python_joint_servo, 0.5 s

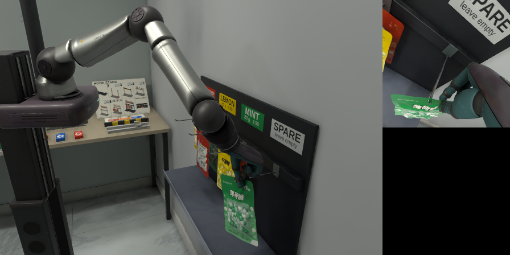R joints 18 69 -35 67 -93 -53 80, 628 -307 1110, -1 0 -100, 97 24 0, 0, tips 10 38 126, 17 52 126, 6 44 70, -10 41 62, -22 39 56. Torso joints 977. Camera 438 -947 1522, 7 93 -36, 100 -8 0
arm.servo_j([0.319, 1.206, -0.617, 1.177, -1.629, -0.930, 1.392])
arm.gripper.move(0.000)
arm.move_thumb(0.010, 0.038, 0.126)
arm.move_index(0.017, 0.052, 0.126)
arm.move_middle(0.006, 0.044, 0.070)
arm.move_ring(-0.010, 0.041, 0.062)
arm.move_little(-0.022, 0.039, 0.056)
torso.move(0.977)

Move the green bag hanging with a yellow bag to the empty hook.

arm.servo_j([0.296, 1.275, -0.625, 1.038, -1.649, -0.910, 1.513])
arm.move_thumb(0.015, 0.047, 0.124)
arm.move_index(0.017, 0.046, 0.124)
